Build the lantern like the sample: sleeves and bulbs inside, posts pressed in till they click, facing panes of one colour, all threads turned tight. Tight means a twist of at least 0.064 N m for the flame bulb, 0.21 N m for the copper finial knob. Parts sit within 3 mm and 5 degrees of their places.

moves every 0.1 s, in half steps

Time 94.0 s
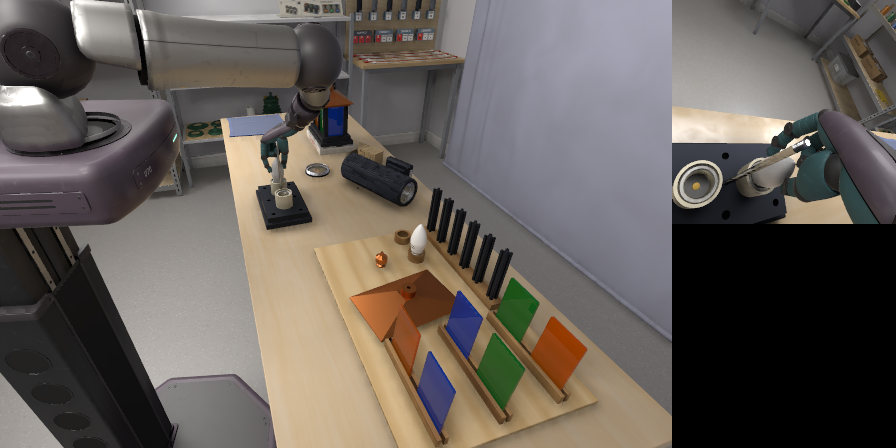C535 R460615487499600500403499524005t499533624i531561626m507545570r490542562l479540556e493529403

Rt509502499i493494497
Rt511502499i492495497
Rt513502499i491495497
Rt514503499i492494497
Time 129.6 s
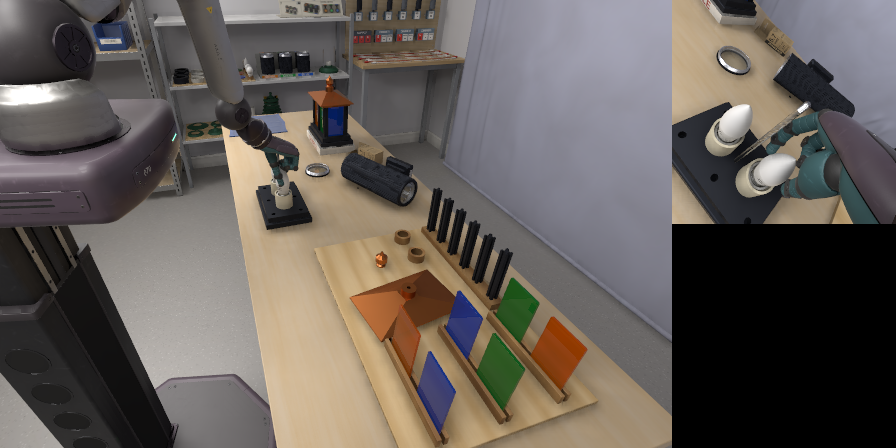C535 R466614468501600503576497565007t497532625i533563625m507545570r490542561l478541556e435477435

Rt508510500i494490498
Rt508505500i494492498
Rt508504500i494493498
Rt509504499i494494497
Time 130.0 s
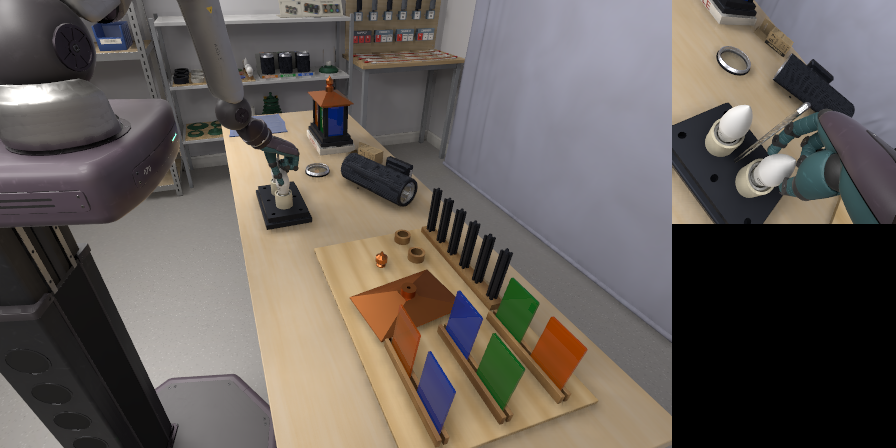C535 R466614468501600503576497565007t500532625i530563626m507545570r490542561l478541556e435477435

Rt510504499i493494497
Rt510505498i492494497
Rt511505498i492493497
Rt511507498i492492498
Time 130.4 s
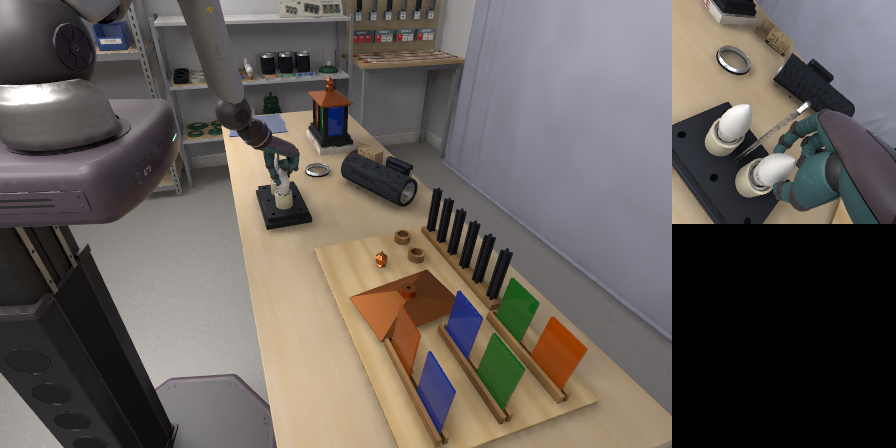C535 R466614468501600503576497565014t508528625i522568625m507545570r490542561l478541556e435477435

Rt510508498i493492498
Rt508509498i495491498
Rt503499499i497500499
Rt501496500i499503500
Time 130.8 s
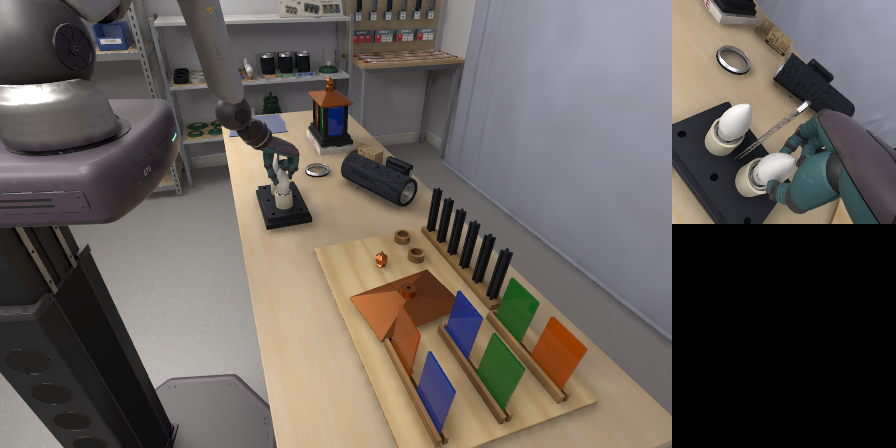C535 R466614467501600503576497565017t514525624i515569625m507545570r490542561l478541556e435477435

Rt500495500i501504500
Rt496497500i505503500
R499500498t488501500i511499500
Rt483506500i515494500
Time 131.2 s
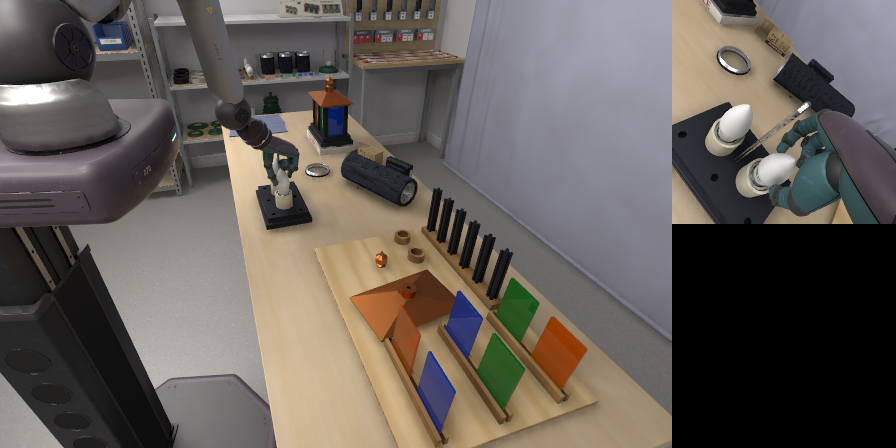C535 R466614468501600503576497565021t507523625i523572625m507545570r490542561l478541556e435477435

Rt485509500i514491500
Rt493509499i507492499
Rt502510500i499491499
Rt507510499i494490498
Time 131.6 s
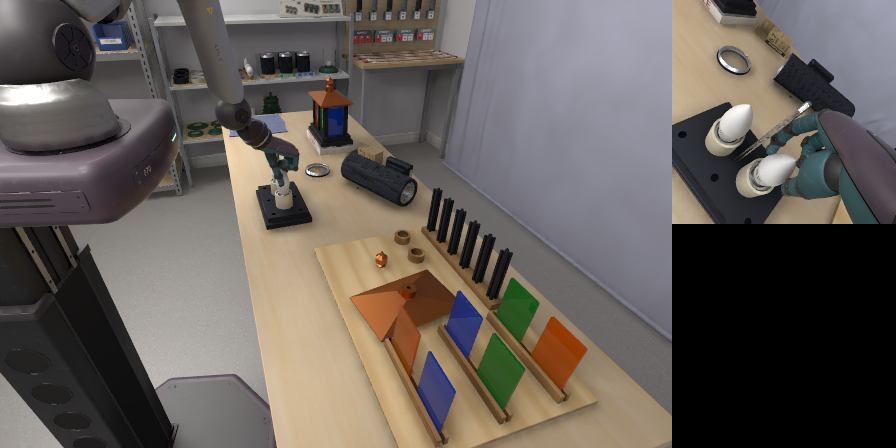C535 R466614468501600503576497565005t498533625i532562625m507545570r490542561l478541556e435477435

Rt509506500
Ri495493498
Rt508504500i494494498
Rt509504500i493495498
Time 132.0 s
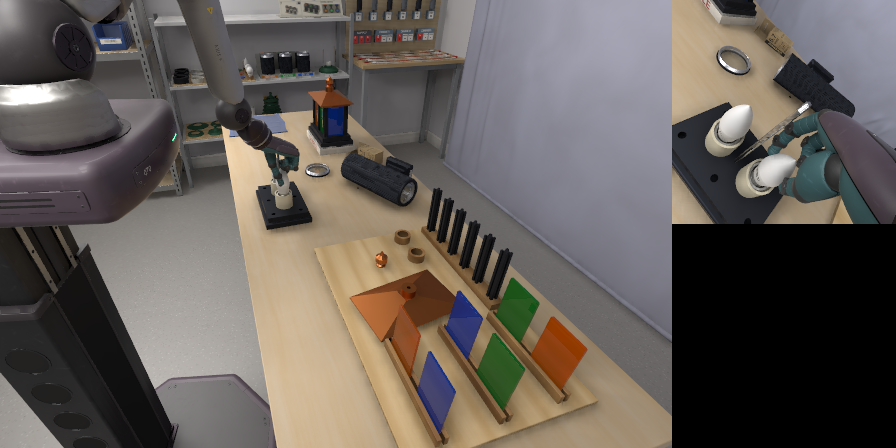C535 R466614468501600503576497565007t501532625i529563626m507545570r490542561l478541556e435477435

Rt510504499i492495498
Rt511505498i492494497
Rt511506498i492493497
Rt510507497i493492497
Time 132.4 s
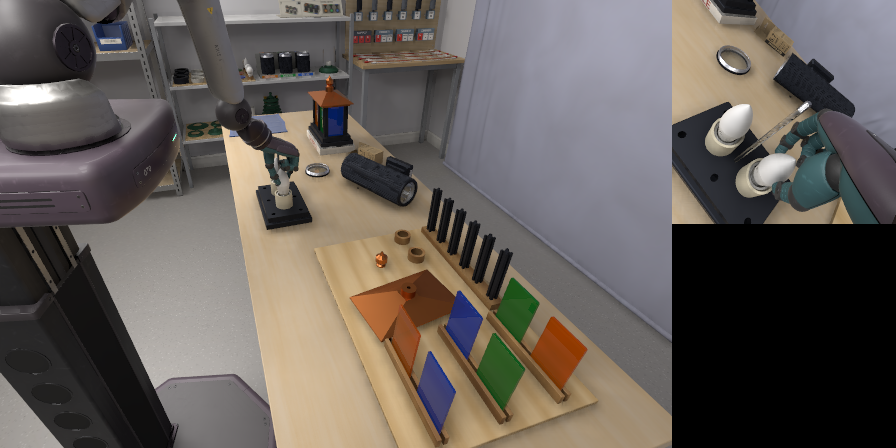C535 R466614468501600503576497565014t509527625i520568625m507545570r490542561l478541556e435477435

Rt509508498i495491498
Rt504500500i496500500
Rt502498500i498502500
Rt501496500i500504500
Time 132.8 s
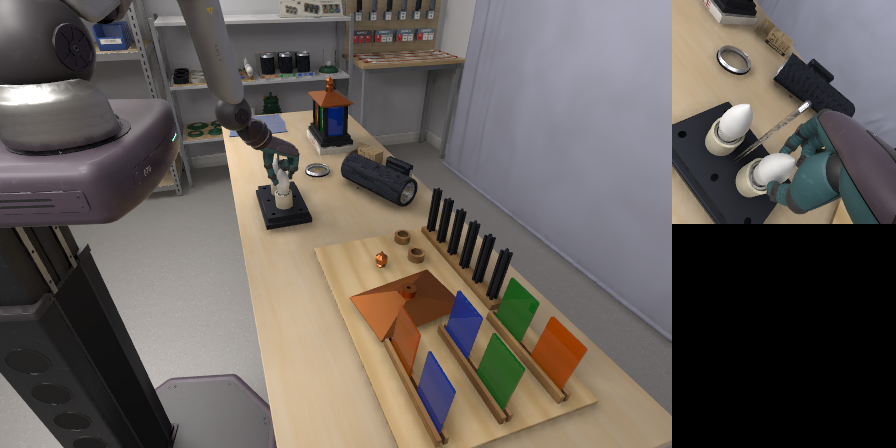C535 R466614468501600503576497565018t514524625i515570625m507545570r490542561l478541556e435477435

Rt499497499i503503499
Rt492499500i509501500
Rt485504500i514496500
Rt483508500i515492500
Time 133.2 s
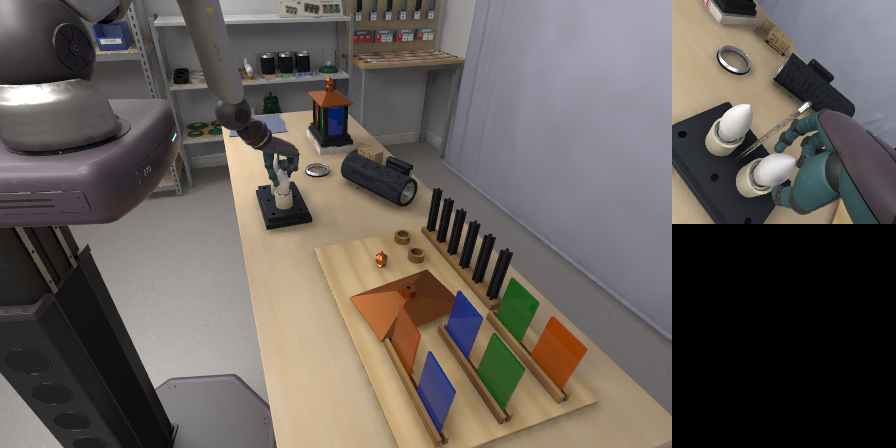C535 R466614468501600503576497565018t503524625i527570625m507545570r490542561l478541556e435477435

Rt489509500i509491500
Rt499509499i502491499
Rt506510499i496491498
Rt508510500i494490498
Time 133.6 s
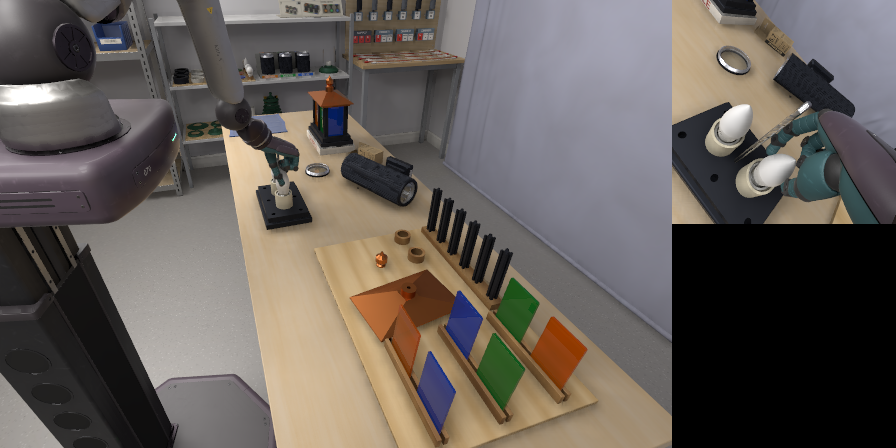C535 R466614468501600503576497565005t498534624i533562625m507545570r490542561l478541556e435477435

Rt508505500i494492498
Rt508504500i494493498
Rt509503500i493494498
Rt510504499i493494497
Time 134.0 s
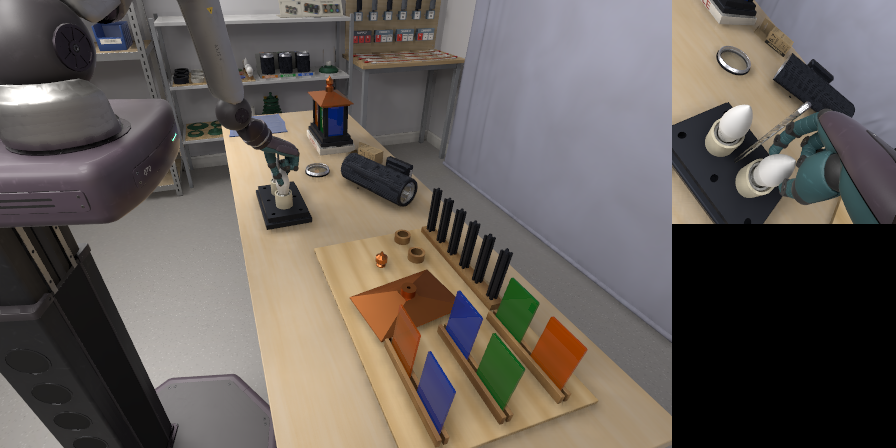C535 R466614468501600503576497565008t501531624i528564626m507545570r490542561l478541556e435477435

Rt511504499i492494497
Rt512505498i492493497
Rt512506498i493492497
Rt510508498i494491498
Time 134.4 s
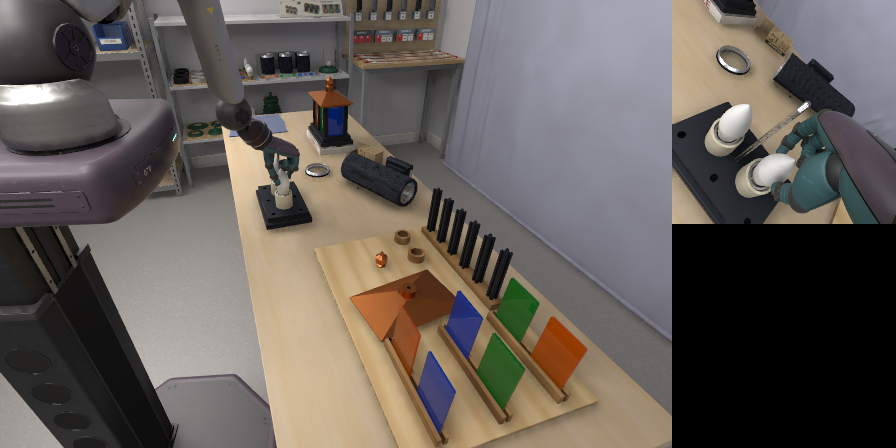C535 R466614468501600503576497565015t510526624i519568625m507545570r490542561l478541556e436477435

Rt508509498
Rt504499500i498501500
Rt502496500i500503500
Rt500496500i501504500
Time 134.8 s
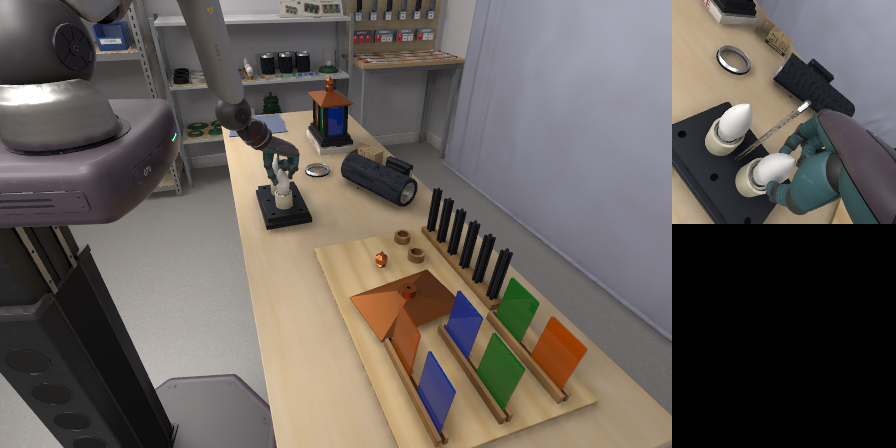C535 R466614468501600503576497565019t514524625i515571626m507545570r490542561l478541556e435477435

R499500498t494498500i505501500
Rt487502500i512498500
Rt484507500i516493500
Rt486508499i513492499
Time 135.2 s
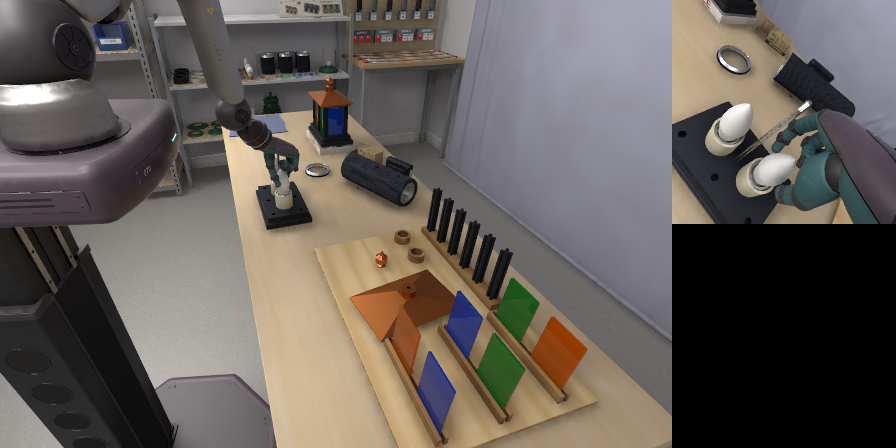C535 R466615468501600503576497565016t499526625i530568626m507545570r490542561l478541556e436477435

Rt495509499i505491499
Rt503510500i498491499
Rt508510500i494490498
Rt509506500i494492498
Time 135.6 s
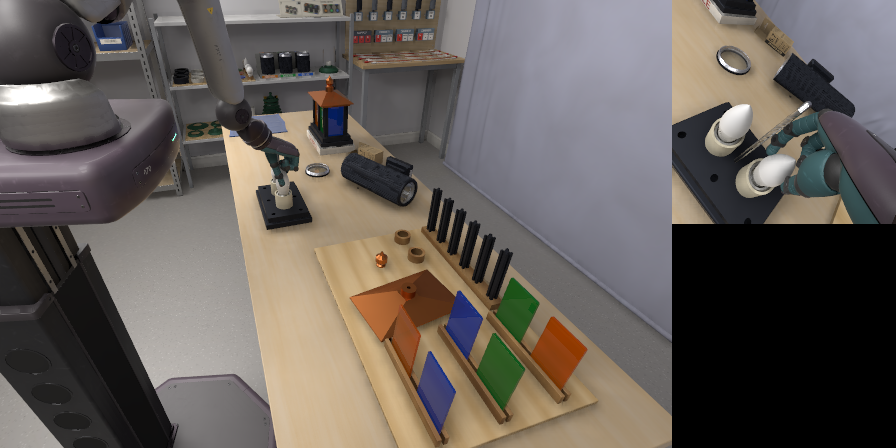C535 R466615468501600503576497565004t498534625i532562625m507545570r490542561l478541556e436477435

Ri494493498
Rt509504500i494493498
Rt509504499i493493497
Rt510504499i492493497
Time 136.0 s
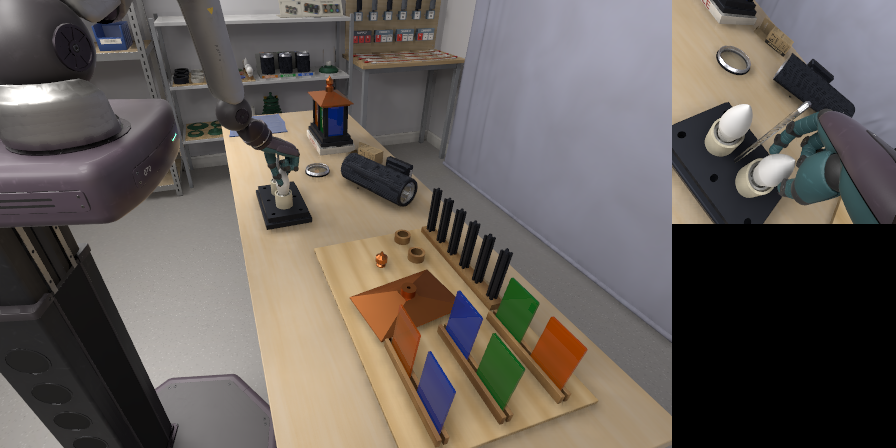C535 R466615468501600503576497565010t502531625i528566626m507545570r490542561l478541556e436477435

Rt511505498i491493497
Rt511506498i492492497
Rt510507498i493491498
Rt508508498i495491498
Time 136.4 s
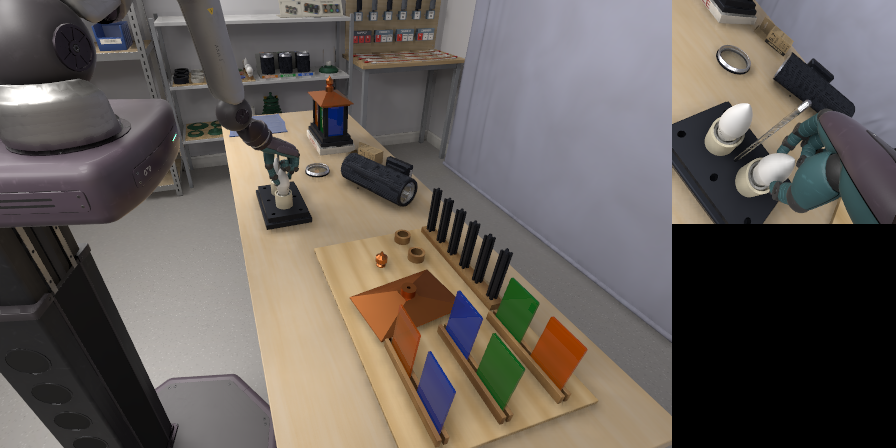C535 R466615467501600503576497565015t512526625i517569626m507545570r490542561l478541556e436477435

Rt504499500i497500500
Rt501497499i499502499
Rt500495499i500504499
Rt497497500i503503500
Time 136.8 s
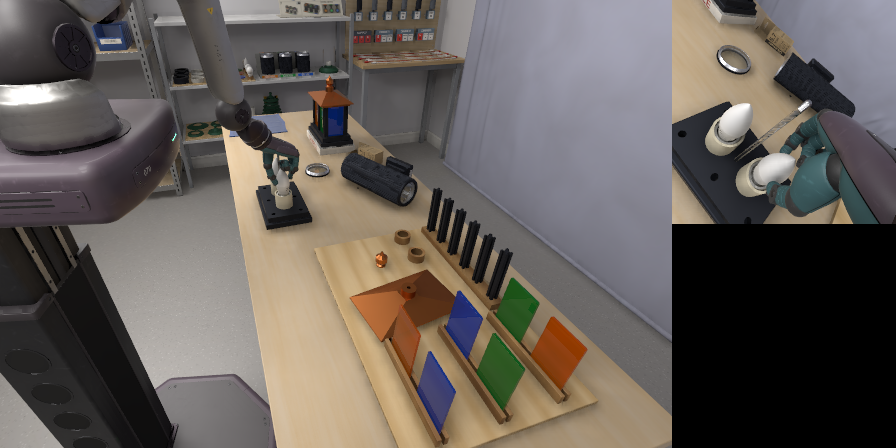C535 R466615467501600503576497565019t514524624i515571625m507545570r490542561l478541556e436477435

Rt490500500i509500500
Rt484505500i515495500
Rt484509500i515491500
Rt492509500i509491500
